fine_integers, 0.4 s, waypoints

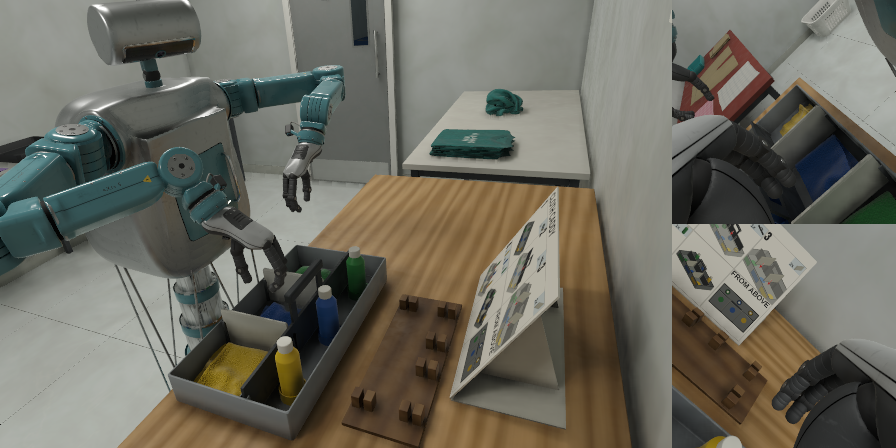R 452 -270 262, 1 0 -100, 100 0 1, 44, tips 15 17 125, 22 76 126, 4 76 125. L 352 61 252, 0 0 -100, 1 100 0, 45, tips 15 -17 124, 21 -76 126, 4 -77 125. Base. Camera 867 -792 678, -40 80 -45, 91 40 -9
45175,-26996,26151,22205,22095,184,4384,1507,1730,12465,2158,7641,12565,378,7586,12540,35195,6086,25171,-145,-31377,-26,4452,1498,-1688,12447,2110,-7596,12552,416,-7683,12532,0,0,0

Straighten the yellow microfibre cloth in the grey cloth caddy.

done
